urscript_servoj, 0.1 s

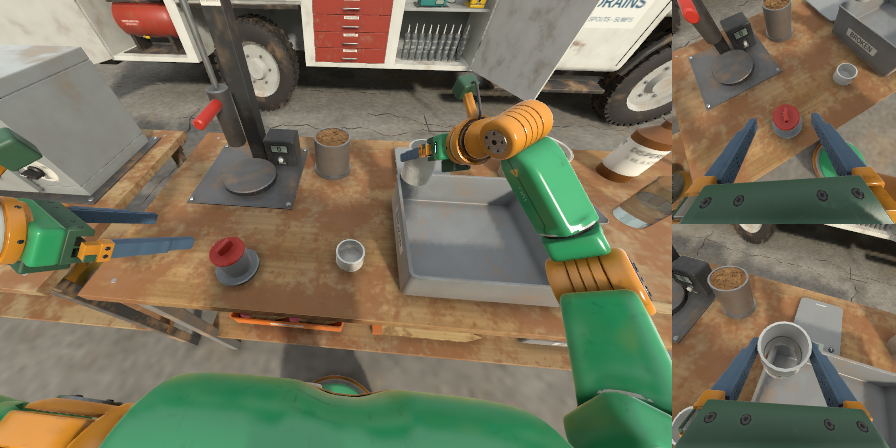R joints 71 33 -44 89 -132 81 24, 565 -147 196, 73 16 -67, 23 -97 1, 69. L joints -7 66 62 129 -78 106 3, 309 286 215, 59 -28 -76, -44 -90 -1, 80. Torso joints 750. Camera 128 8 492, 61 5 -79, 8 -100 0
servoj([1.2449, 0.5726, -0.7596, 1.5478, -2.3106, 1.4122, 0.4242]) # right
rq_move(35) # right
servoj([-0.1238, 1.1509, 1.0900, 2.2583, -1.3614, 1.8446, 0.0573]) # left
rq_move(0) # left
set_torso([0.750])

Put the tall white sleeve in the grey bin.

servoj([1.1374, 0.6997, -0.7256, 1.5944, -2.2902, 1.3439, 0.4004]) # right
rq_move(66) # right
servoj([-0.1245, 1.1521, 1.0883, 2.2581, -1.3637, 1.8436, 0.0576]) # left
